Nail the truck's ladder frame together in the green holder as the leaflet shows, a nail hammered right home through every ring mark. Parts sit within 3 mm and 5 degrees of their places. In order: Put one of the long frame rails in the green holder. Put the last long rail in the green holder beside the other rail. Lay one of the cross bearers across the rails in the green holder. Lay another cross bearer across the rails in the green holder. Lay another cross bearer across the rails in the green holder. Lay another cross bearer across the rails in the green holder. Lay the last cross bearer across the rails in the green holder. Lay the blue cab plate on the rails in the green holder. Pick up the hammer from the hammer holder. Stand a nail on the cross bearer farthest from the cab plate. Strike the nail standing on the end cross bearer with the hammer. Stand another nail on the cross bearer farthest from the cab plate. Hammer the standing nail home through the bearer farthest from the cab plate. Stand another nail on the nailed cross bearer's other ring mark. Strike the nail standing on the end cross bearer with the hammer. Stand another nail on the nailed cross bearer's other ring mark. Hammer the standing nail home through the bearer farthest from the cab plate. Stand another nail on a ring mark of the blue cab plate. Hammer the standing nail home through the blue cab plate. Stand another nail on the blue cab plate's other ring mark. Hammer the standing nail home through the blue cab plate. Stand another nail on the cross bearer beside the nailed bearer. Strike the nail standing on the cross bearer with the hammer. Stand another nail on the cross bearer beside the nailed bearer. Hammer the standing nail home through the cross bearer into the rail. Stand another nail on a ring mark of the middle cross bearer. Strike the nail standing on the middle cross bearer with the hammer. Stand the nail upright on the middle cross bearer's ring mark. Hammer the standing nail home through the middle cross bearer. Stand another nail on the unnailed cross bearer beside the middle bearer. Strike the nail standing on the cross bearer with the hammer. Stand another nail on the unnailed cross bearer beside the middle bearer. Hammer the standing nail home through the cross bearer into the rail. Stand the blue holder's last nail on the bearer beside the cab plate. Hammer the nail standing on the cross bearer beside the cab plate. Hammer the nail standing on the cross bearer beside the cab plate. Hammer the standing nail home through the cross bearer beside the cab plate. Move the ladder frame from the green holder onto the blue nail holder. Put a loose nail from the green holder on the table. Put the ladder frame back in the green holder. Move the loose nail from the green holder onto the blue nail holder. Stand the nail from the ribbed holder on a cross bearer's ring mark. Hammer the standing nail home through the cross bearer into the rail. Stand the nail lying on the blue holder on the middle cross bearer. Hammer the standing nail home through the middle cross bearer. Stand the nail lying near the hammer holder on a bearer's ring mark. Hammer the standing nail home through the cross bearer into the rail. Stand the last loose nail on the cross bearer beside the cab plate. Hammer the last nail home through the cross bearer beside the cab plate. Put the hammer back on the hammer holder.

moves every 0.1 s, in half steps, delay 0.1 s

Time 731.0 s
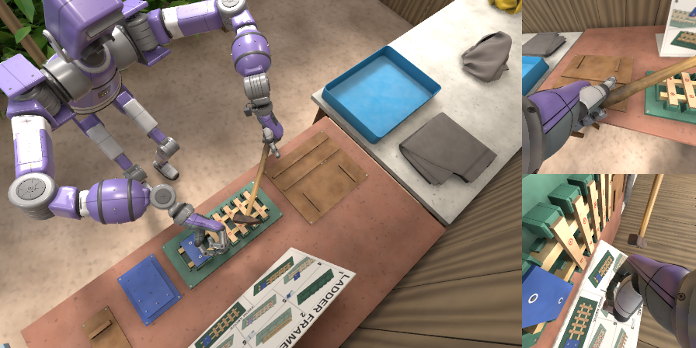C565 R489715287526541412596500528000t517540606i519551608m507544569r490541561e381680314 L519721379458588479411464527000t564404578i522462562m505459552r488459547e490664467

R544494523 L552504524513506550500
R523494513500498498500 L542502519508506539500
L529500513505504529500
L515498508500502514500
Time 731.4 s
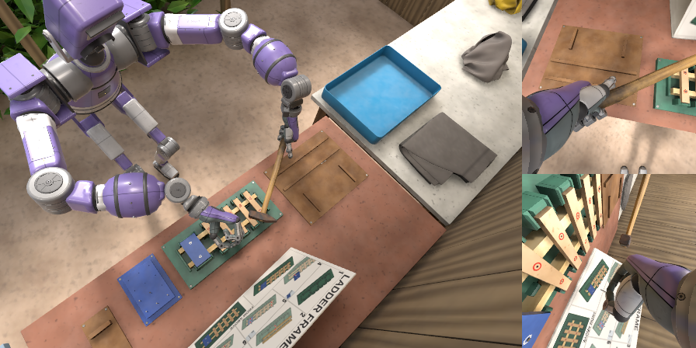C565 R496714291528541413595500530000t517540606i519551608m507544569r490541561e386680317 L527721384433573488427437526000t564404578i522462563m505459552r488459547e491669452

hold
hold
hold
hold
hold
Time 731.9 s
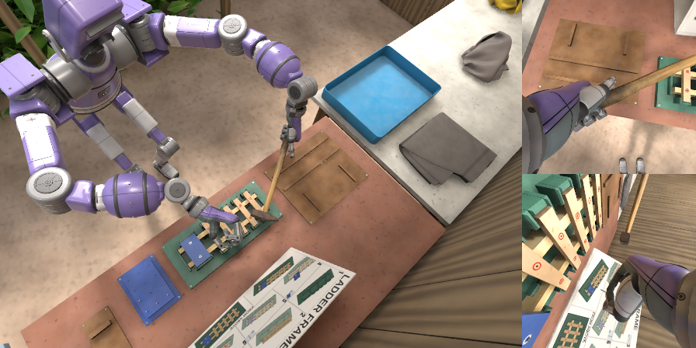C565 R495714291528541413595500530000t517540606i519551608m507544569r490541561e386680317 L528721384432572489428436526000t564404578i522462563m505459552r488459547e491670450

R500500500 L502500498
hold
hold
hold
R506504523494492497500 L512506499
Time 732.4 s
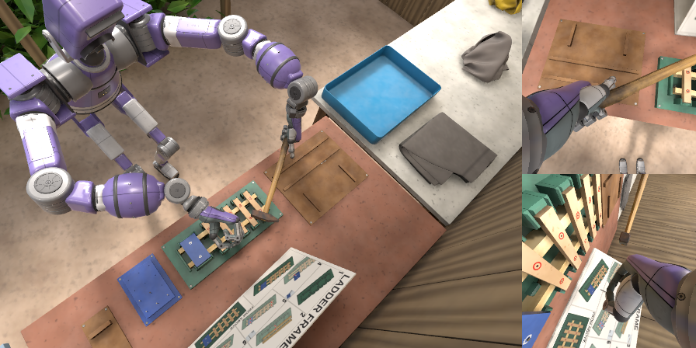C565 R495714291528541413595500530000t517540606i519551608m507544569r490541561e386680317 L528722384432572489428436525000t564404578i522462563m505459552r488459547e491670450

R511510547489484493500 L523514496
R517516566483476488500 L519512496496498500500
R520516577479472486500e498536500
R519518583479472486500 L500498500496500500500
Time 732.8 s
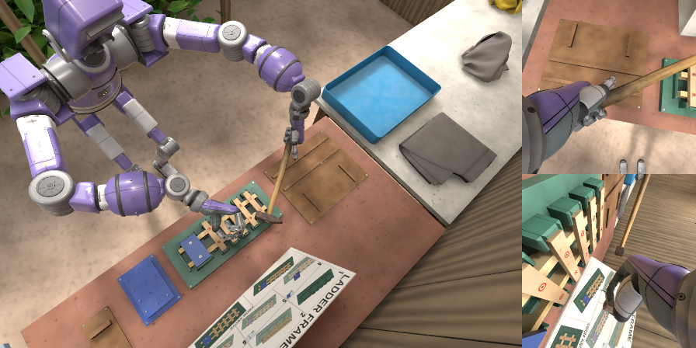C565 R499716301541531414590497543000t517540606i519551608m507544569r490541561e386686317 L531724383432572489427436525000t564404578i522462563m505459552r488459547e490672446

R522520577481474488500
R530526558485480490500m500500499r500500499
R536532538491486493500
R534534520
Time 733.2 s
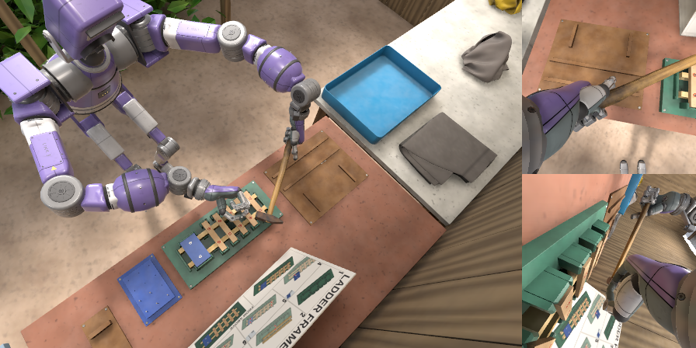C565 R505720316557516420582496558000t517540606i519551608m507544568r490541561e389695319 L531724383432573489427436525000t564404578i522462563m505459552r488459547e490672446

R525532507
R512520501498500500500
hold
hold
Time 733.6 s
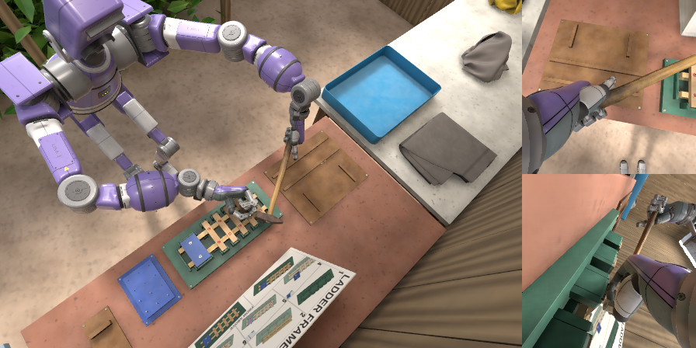C565 R509726318559515421581497559000t517540606i519551608m507544568r490541560e392699322 L531724383432573489427436525000t564404578i522462563m505459552r488459547e490672446

hold
R500504498
R500508498
R500510500e502502502
